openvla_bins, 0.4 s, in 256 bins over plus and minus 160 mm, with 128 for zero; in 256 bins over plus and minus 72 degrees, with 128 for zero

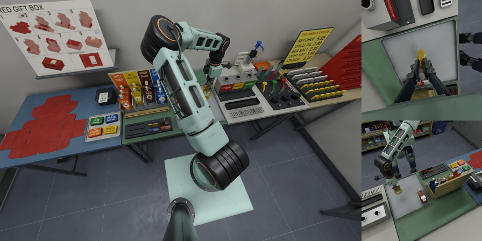R 179 -215 795, 0 49 87, 23 85 -48, 10. Base. Camera 757, 0 -50 -87

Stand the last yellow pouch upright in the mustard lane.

44 136 100 128 128 128 18 128 128 128
